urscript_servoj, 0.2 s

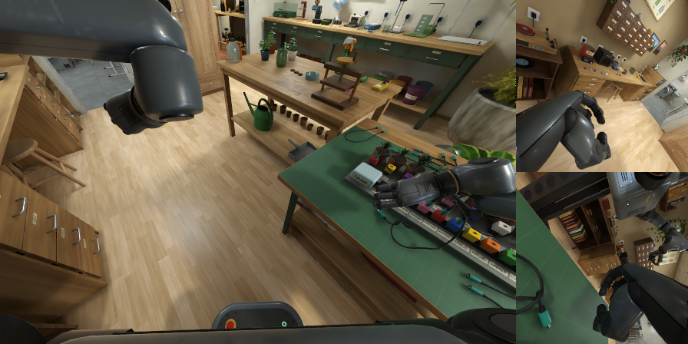R joints 29 114 -71 103 -4 66 11, 418 -375 83, 47 35 -81, -38 91 18, 6, tips 17 31 107, 25 62 109, 6 44 75, -13 40 67. L joints 138 75 -112 123 -107 104 21, 507 242 344, 90 19 -40, 31 -91 27, 5, tips 17 -31 108, 25 -61 109, 6 -44 75, -13 -40 66. Torso joints 513. Base. Head -1 47. Camera 130 -2 527, 68 -2 -74, -3 -100 0
servoj([0.5034, 1.9897, -1.2415, 1.8053, -0.0648, 1.1493, 0.1980]) # right
rq_move(240) # right
set_thumb([0.017, 0.031, 0.107]) # right
set_index([0.025, 0.062, 0.109]) # right
set_middle([0.006, 0.044, 0.075]) # right
set_ring([-0.013, 0.040, 0.067]) # right
servoj([2.4085, 1.3086, -1.9603, 2.1529, -1.8680, 1.8184, 0.3643]) # left
rq_move(242) # left
set_thumb([0.017, -0.031, 0.108]) # left
set_index([0.025, -0.061, 0.109]) # left
set_middle([0.006, -0.044, 0.075]) # left
set_ring([-0.013, -0.040, 0.066]) # left
set_torso([0.513])
set_base([0.000, 0.000, 0.0000])
set_head([-0.0259, 0.8275])

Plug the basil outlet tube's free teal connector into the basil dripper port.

servoj([0.4803, 2.0718, -1.2926, 1.8887, 0.0731, 1.0391, 0.1542]) # right
rq_move(241) # right
set_ring([-0.013, 0.040, 0.066]) # right
rq_move(243) # left
set_thumb([0.017, -0.032, 0.107]) # left
set_index([0.026, -0.061, 0.109]) # left
set_base([0.000, 0.000, 0.0001])
